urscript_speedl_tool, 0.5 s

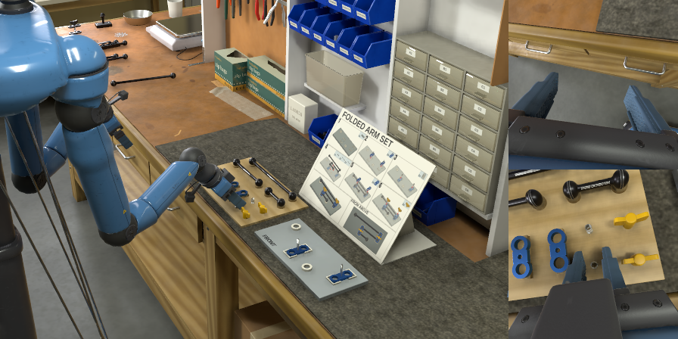R -50 1161 1902, 55 78 30, 48 0 -88, 26. L -443 1091 2212, 27 81 52, 52 33 -78, 94. Base. Camera 1192, 0 48 87, 100 0 0

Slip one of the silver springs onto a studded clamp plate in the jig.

speedl(in_tool([0.000, 0.000, 0.001, 0.00, 0.01, -0.01]), a=5) # right
rq_move(254) # right
speedl(in_tool([0.000, 0.000, 0.000, 0.00, 0.00, 0.00]), a=5) # left
rq_move(0) # left
set_base([0.000, 0.000, 0.000])
